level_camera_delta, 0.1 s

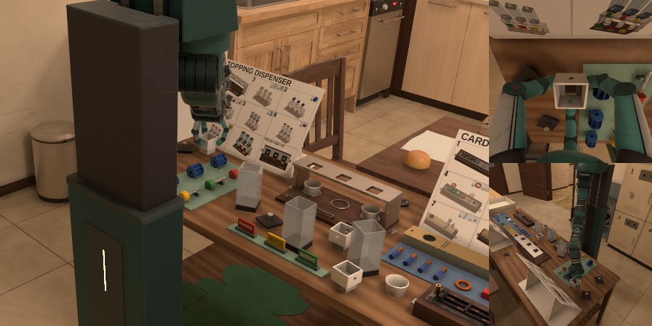R -73 815 1859, -1 100 0, 32 1 -95, 51, tips 0 -35 152, 31 18 152, -27 15 151. Base. Camera 883, 2 43 90, 100 -6 0

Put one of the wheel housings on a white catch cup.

R500471500500500500485t500512496i485491494m510495497 B500500500
